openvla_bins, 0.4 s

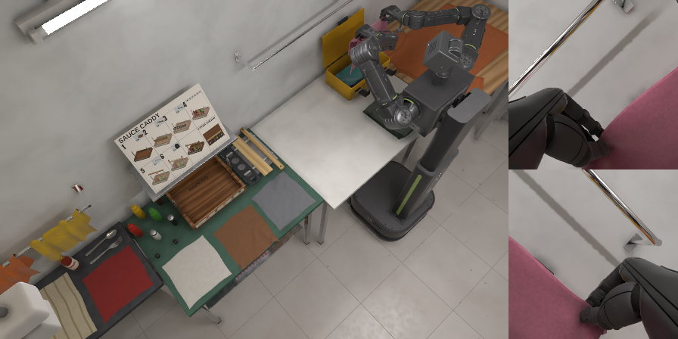R 669 -792 1971, -30 -1 95, -57 -80 -18, 1, tips 12 32 105, 14 46 106, 4 46 106, -11 40 103, -23 40 92. L 543 -691 1932, -29 -1 96, 57 80 18, 0, tips 13 -29 105, 18 -43 106, 2 -39 106, -10 -38 103, -23 -40 92. Base. Camera 1821, -10 -48 -87

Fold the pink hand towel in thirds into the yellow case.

121 123 134 124 132 126 0 128 128 128 128 128 128 128 128 128 128 128 128 128 128 128 121 123 135 123 131 127 0 128 128 128 128 128 128 128 128 128 128 128 128 128 128 128 128 128 128
